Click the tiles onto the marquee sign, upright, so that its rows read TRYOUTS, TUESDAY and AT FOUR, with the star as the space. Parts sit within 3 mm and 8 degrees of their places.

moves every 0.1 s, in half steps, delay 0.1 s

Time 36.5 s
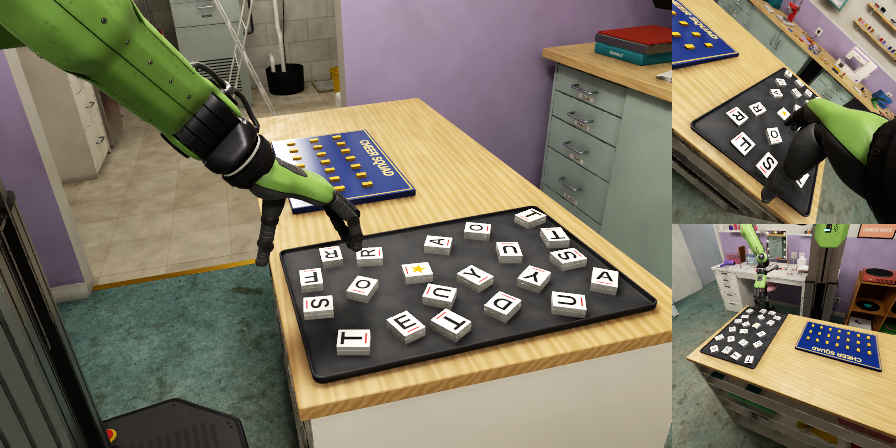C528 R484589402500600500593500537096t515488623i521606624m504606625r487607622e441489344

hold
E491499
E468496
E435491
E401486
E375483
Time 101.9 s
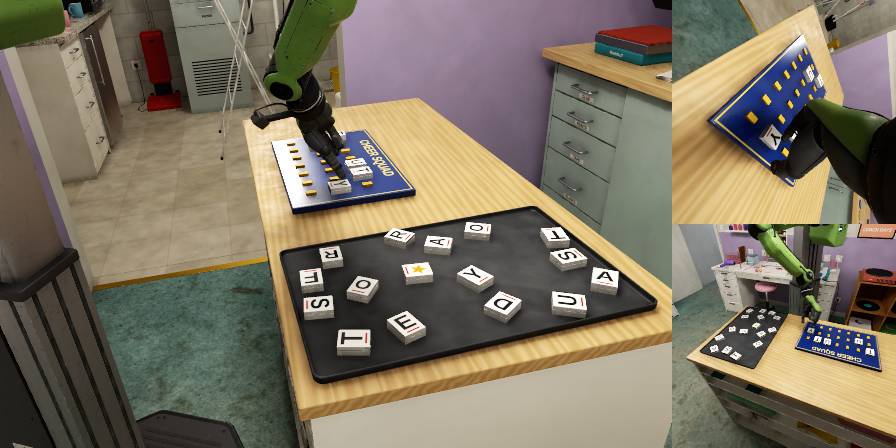C528 R494597485549586485487524596020t516522624i516571626m507543574r490540566e499495424

Ri499501500
hold
hold
hold
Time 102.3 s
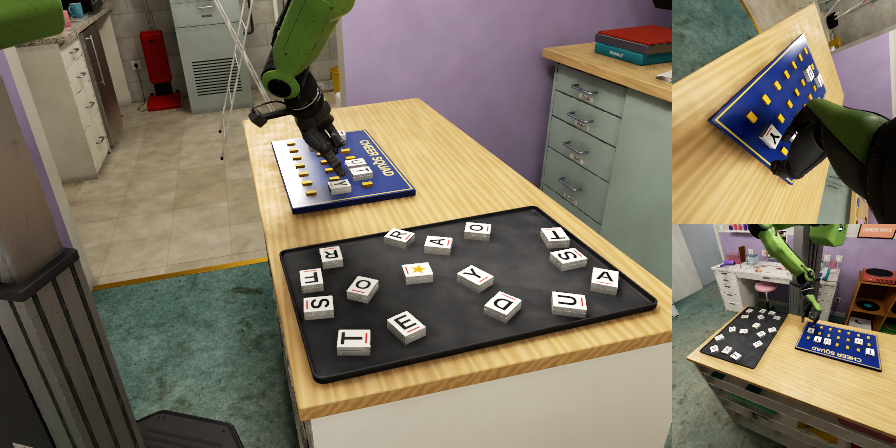C528 R494596484549586485487524596021t516522624i515572626m507543574r490540566e499494425

hold
R500500500
hold
hold
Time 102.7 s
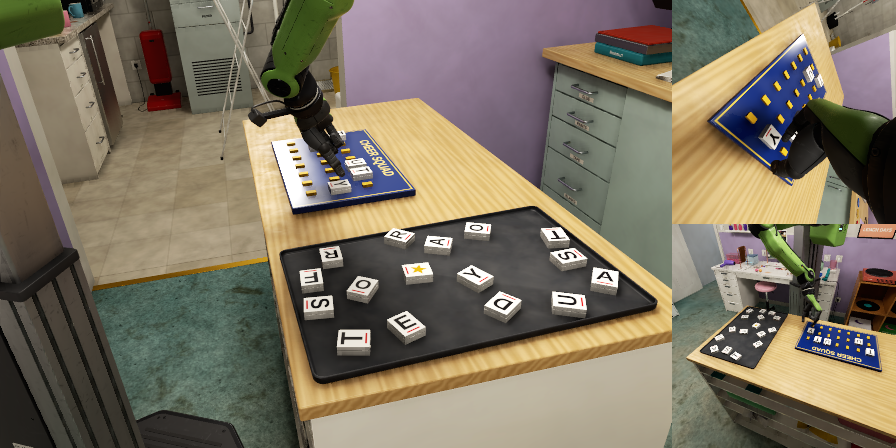C528 R494596485549586485487525596021t516522624i515572626m507543574r490540566e499494425

hold
B500500495
B500500483
R500500500 B500500472
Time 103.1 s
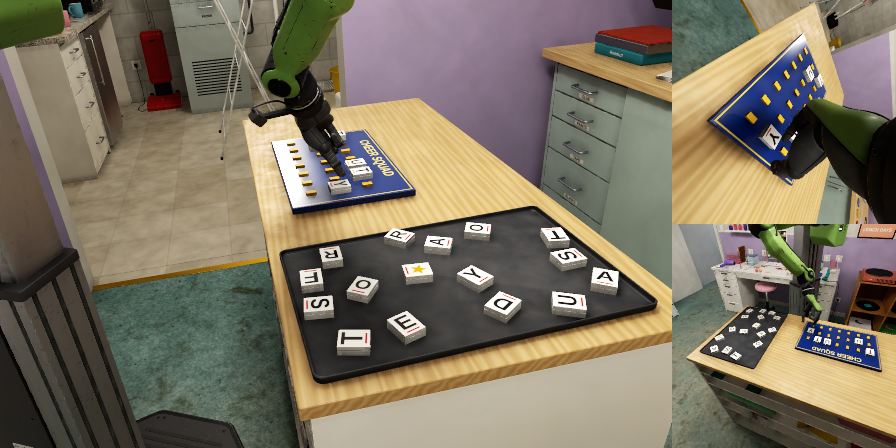C528 R494596484549586485487525596021t516522624i515572626m507543574r490540566e499494424

B500500471
B500500483
hold
hold
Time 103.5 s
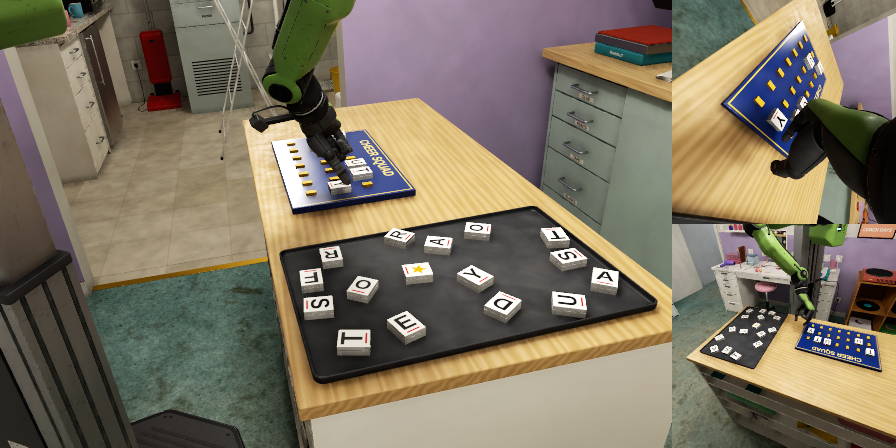C528 R497596475548586481494524597021t516522624i515572626m507543574r490540566e498494415

R495504518508492503500t499498500i500501500 B500500500
R492506529516486505500
R491506533522484506500
R489504535522484504500
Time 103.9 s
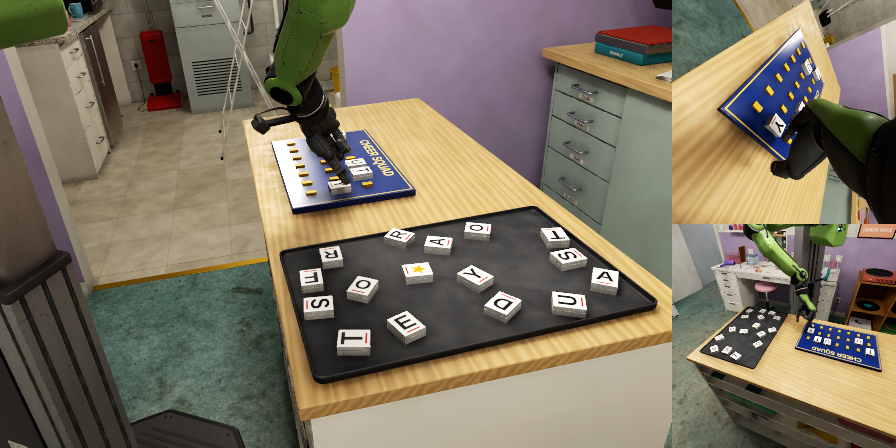C528 R496597479547588488489519598022t515521624i515573626m507543574r490540566e495498410

R492502525514490501500
hold
hold
hold
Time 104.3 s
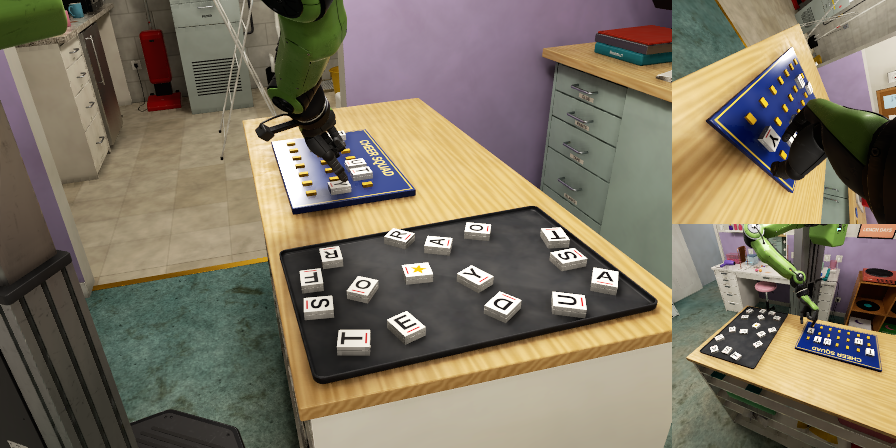C528 R495598484546589501481509598023t515520624i515573626m507543574r490540566e490506404

hold
hold
hold
hold
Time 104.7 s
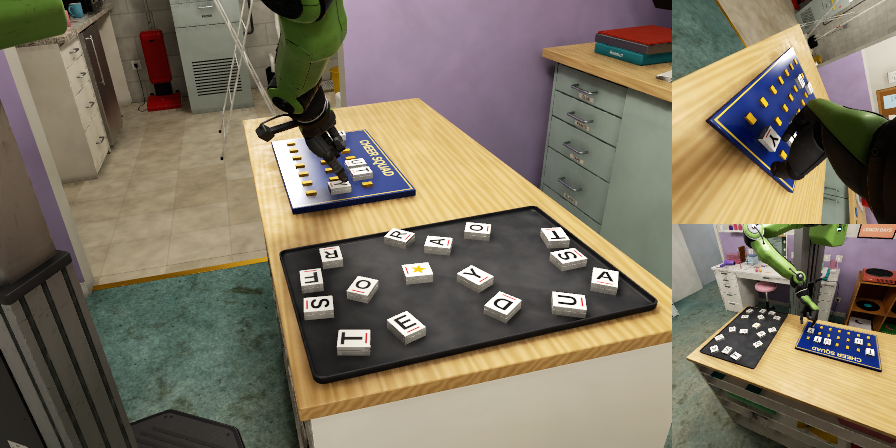C528 R495598484546589501481509598023t515520624i515573626m507543574r490540566e490506404

hold
R498518496506506498500
R496536496512510497500
R497538490508508497500
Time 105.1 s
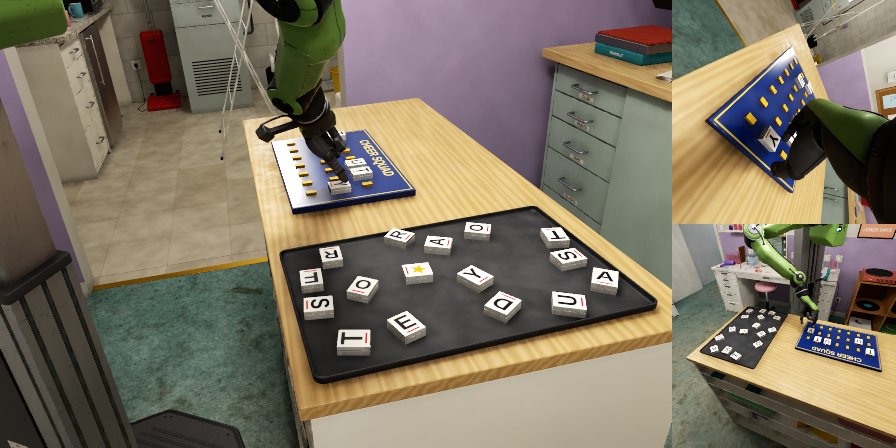C528 R495599484546589501483507598023t515520624i515573626m507543574r490540566e488510402

R501528484500502498500
R505522482496502498500
R510524477492502499500
R510526473
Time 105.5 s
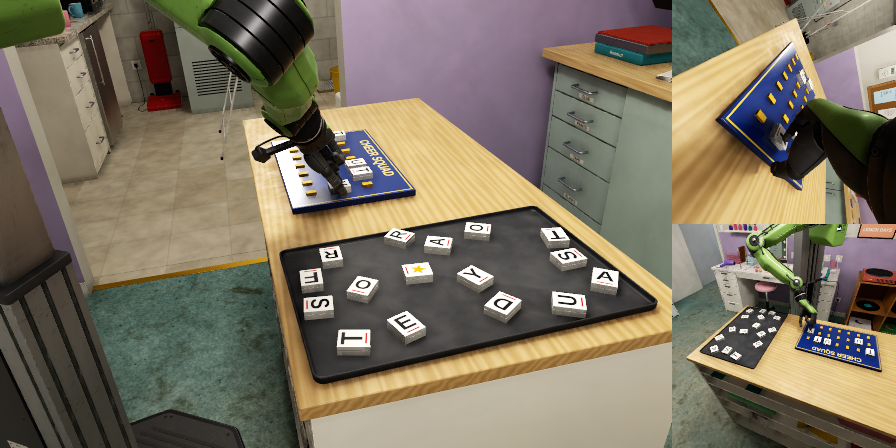C528 R494604483548588504486504599023t515520624i514573625m507543574r490540566e479521396

R510522475492502501500i502501501
R506504502500500500500
R506504502i502502501
Ri501507502
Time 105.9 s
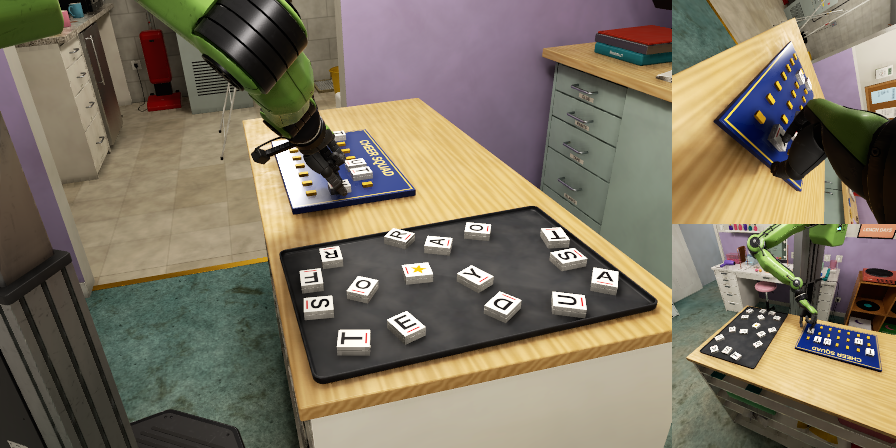C528 R494604484549587505486502599021t515520624i515568624m507543574r490540566e478523396

Ri501510502
Ri500511502
Ri501511502
R505488492494502502500i501511502
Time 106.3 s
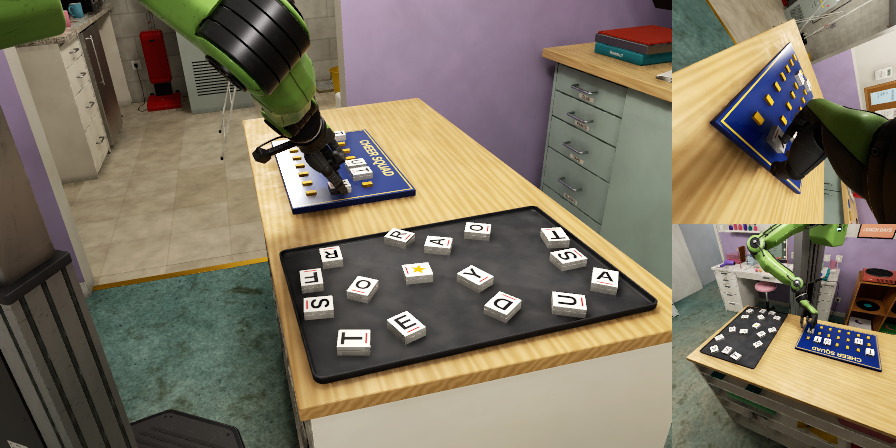C528 R494604484549587505486502599021t515520624i515569625m507543574r490540566e478522396

R506464494488504501500i501511502
R502460500488502501500i500503500
R498478500i499496499
Ri499494499
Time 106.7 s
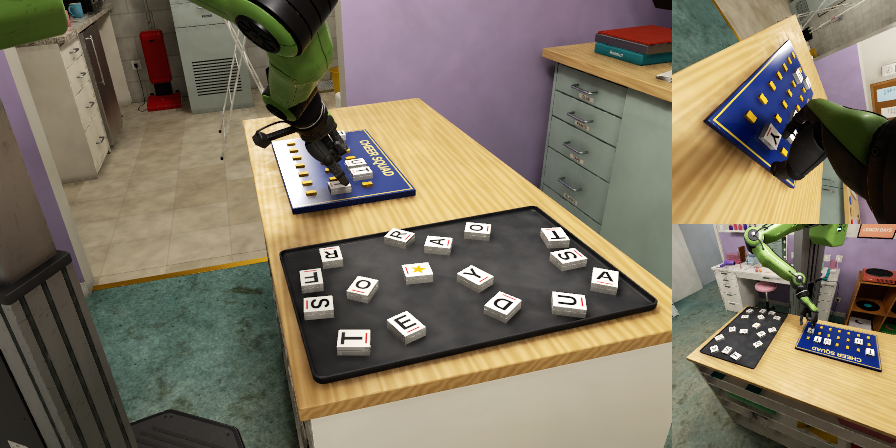C528 R495598484548588499487508599026t515520624i516579626m507543574r490540566e487511401

hold
hold
R498510500504502500500
R494528502508506499500
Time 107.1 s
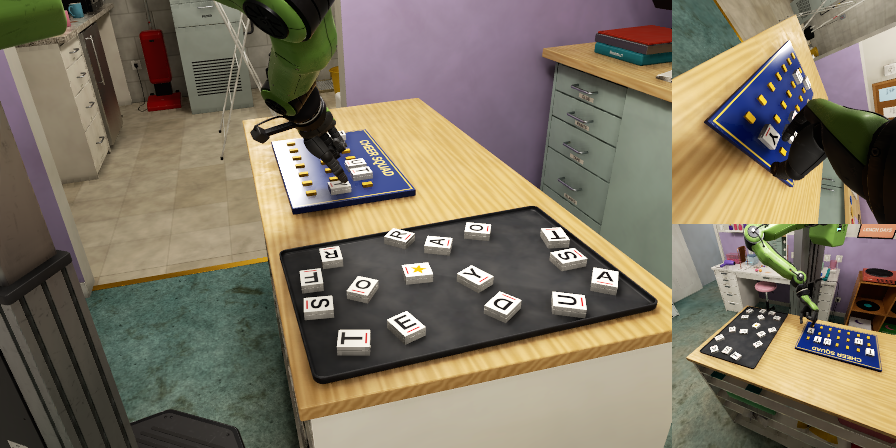C528 R495598483548588498487509599024t515520624i515574625m507543574r490540566e487510401

R492536495506506496500
R497532484500504496500
R504528476496502498500
R510530473492502499500
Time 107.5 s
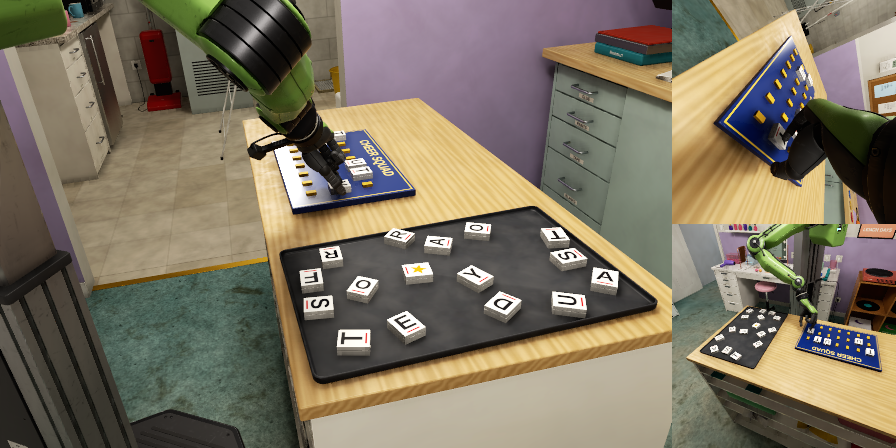C528 R494604482549587500491505599024t515520624i514575625m507543574r490540566e477523395

R512532469
Ri502498501
R510520477492502501500
R508506503500500502500t500499500i502502502
